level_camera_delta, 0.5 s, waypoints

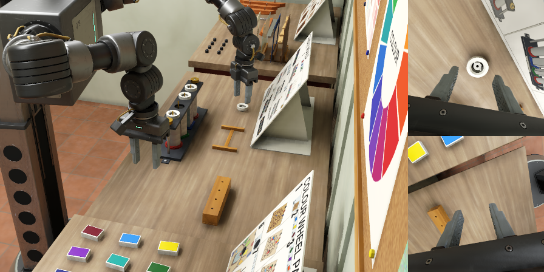R -129 678 995, 0 100 0, -93 0 38, 44. L 153 805 1602, 0 100 0, 50 0 -86, 58. Base. Camera 860, 1 52 85, 100 -2 0

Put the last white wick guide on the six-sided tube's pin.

R500500500 L504534499500491499500 B500500500
